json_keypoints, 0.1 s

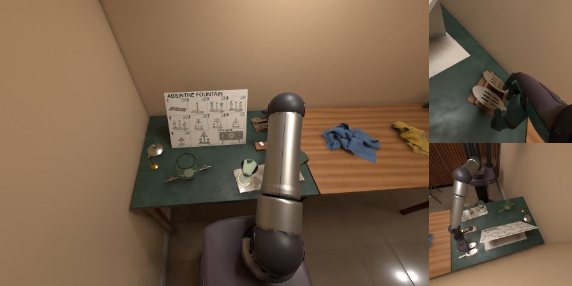R 724 -222 36, 4 -6 -100, 99 13 3, 30, tips 16 16 107, 16 78 107, 6 43 74, -10 41 66, -21 40 59. Base. Camera 18 147 796, 60 -5 -79, -8 -100 0
{"arm": {"points": [718.7, -214.6, 155.8, 699.2, -225.6, 35.4, 748.4, -219.0, 37.0], "thumb": [15.8, 16.2, 106.8], "index": [15.9, 78.2, 107.0], "middle": [5.9, 43.5, 74.4], "ring": [-9.7, 40.5, 66.0], "little": [-21.0, 39.5, 59.1]}, "base": [0.0, 0.0, 0.000]}

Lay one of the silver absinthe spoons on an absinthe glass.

{"arm": {"points": [718.1, -214.6, 152.9, 698.5, -225.7, 32.4, 748.1, -219.0, 34.2], "thumb": [15.8, 16.0, 106.8], "index": [15.9, 77.4, 107.6], "middle": [5.8, 43.5, 74.4], "ring": [-9.7, 40.5, 66.1], "little": [-20.8, 39.5, 59.1]}, "base": [0.2, 0.1, 0.000]}
